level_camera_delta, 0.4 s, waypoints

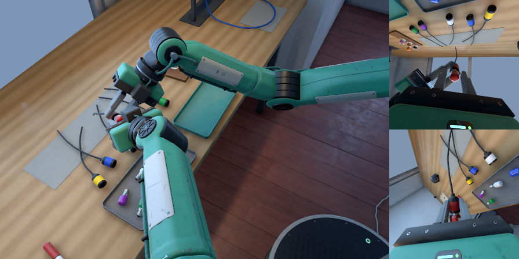R -193 572 479, -64 66 -40, 71 71 5, 25. L -173 556 451, -55 52 66, -79 -8 -60, 35. Camera 1578, 0 80 61, 100 0 0

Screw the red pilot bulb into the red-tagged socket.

R500500500501499501489 L500500498558447432499
